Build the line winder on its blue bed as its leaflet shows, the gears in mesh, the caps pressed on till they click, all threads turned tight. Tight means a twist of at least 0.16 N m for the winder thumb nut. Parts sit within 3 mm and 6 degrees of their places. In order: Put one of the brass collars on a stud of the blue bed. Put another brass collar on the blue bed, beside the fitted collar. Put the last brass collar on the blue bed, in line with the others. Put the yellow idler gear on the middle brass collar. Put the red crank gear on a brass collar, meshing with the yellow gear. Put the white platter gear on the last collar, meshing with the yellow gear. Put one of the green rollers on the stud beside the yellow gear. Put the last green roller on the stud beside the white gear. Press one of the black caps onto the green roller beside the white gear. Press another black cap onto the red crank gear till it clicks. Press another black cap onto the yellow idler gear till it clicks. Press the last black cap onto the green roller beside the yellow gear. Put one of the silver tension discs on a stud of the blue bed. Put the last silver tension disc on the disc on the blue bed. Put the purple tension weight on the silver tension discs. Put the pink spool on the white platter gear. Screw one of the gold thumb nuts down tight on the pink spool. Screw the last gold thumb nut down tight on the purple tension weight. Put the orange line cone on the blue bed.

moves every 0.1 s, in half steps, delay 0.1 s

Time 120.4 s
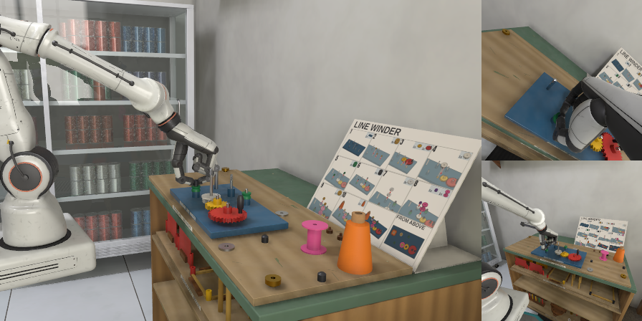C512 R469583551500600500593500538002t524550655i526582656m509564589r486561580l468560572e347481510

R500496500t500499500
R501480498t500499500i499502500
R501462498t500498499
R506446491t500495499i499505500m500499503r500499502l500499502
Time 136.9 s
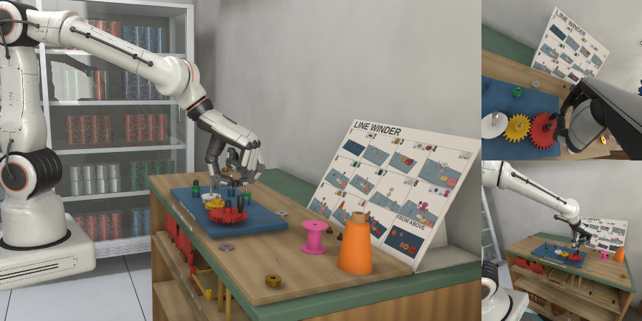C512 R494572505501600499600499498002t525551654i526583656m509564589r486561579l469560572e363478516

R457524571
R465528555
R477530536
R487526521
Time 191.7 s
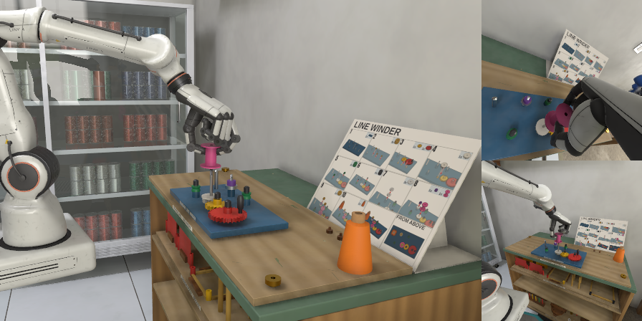C512 R481558530500600500599500489012t525541654i526586656m509564589r485561579l469559572e347481511

R501500498
R503504497
R503508497
R503510499
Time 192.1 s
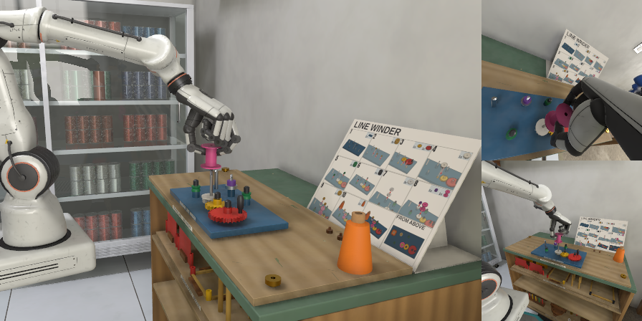C512 R482558530500600500599500489012t525541654i526586656m509564589r485561579l469559572e347481511

R500510500
R498510499
hold
hold
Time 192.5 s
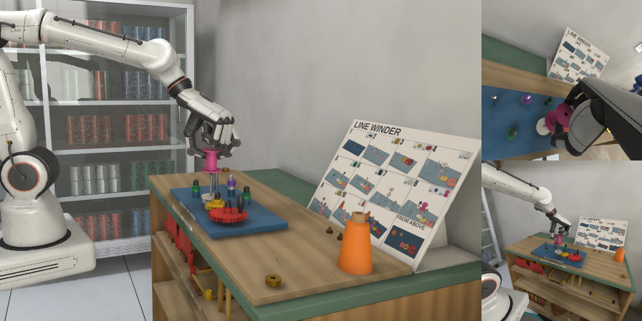C512 R482560530500600500599500489012t525541654i526586656m509564589r485561579l469559572e348480511

hold
R500510500
R500522500
R499532502
R499536502
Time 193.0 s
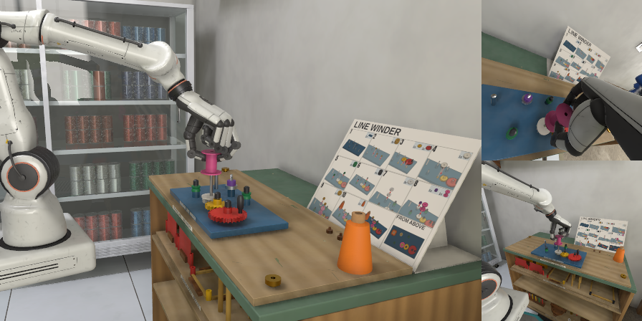C512 R482564530500600500599500489012t525541654i526586656m509564589r485561579l469559572e348480512

R500542500
R498546499
R498540499
R500534500
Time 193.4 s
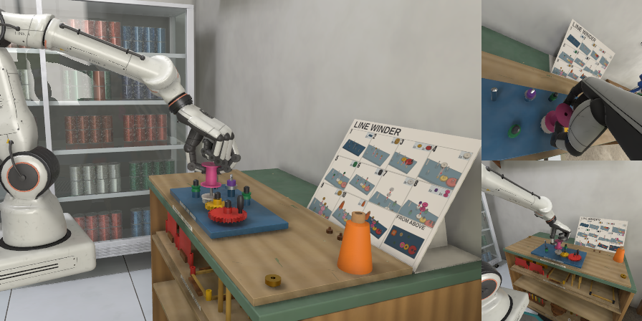C512 R482572530500600500599500489012t525541654i526586656m509564589r485561579l469559572e350480512

R500524500
R498516499
R500508500
hold
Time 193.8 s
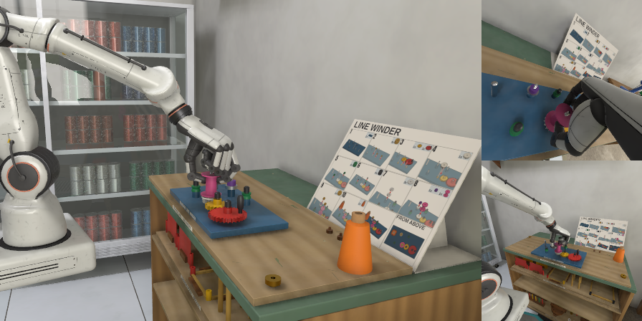C512 R482578530500600500599500489012t525541654i526586656m509564589r485561579l469559572e352479512

hold
Rt501504499i500496499
Rt500501500i500498500
Rt500499500i500501500
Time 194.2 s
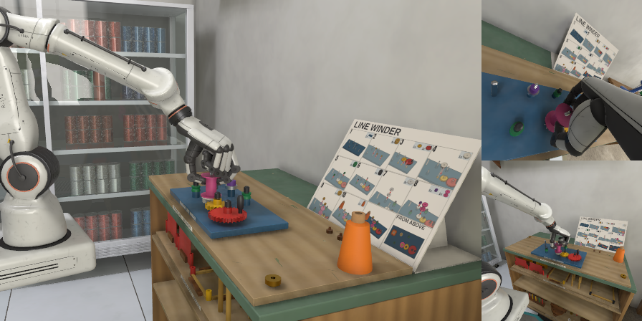C512 R482578530500600500599500489013t525541655i525586656m509564589r485561579l469559572e352479512

Rt500499500
Rt500498499i500502499
Rt500498500i500502500
Rt499494501i499508500m500499503r500499502l500499502
Rt498491503i498513500m500499508
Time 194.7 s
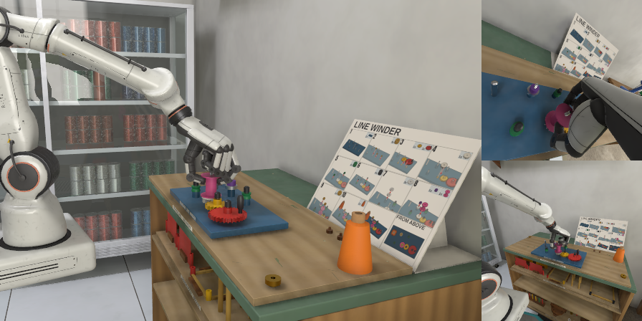C512 R482578530500600500599500489017t525538655i525589656m509564589r485561580l469559572e352479512

Rt495489512i497516509m500498510r500497508l501497507
Rt497489518i497516520m500499510r500498505l501498505
Rt501491516i498511519m500500508r500499503l502497505
Rt502497508r501498505l501498504
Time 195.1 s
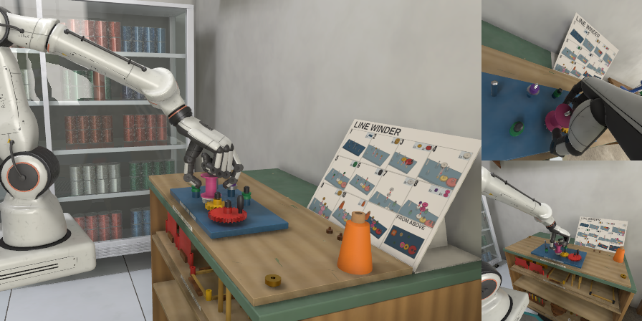C512 R482578530500600500599500489042t521523671i521611673m509561601r486558586l469556578e352479512

Rt500500502
Rt500501500m500500502r500499504l501500502
Rt500498501r500500502l501501502
Rt499498501r500501502
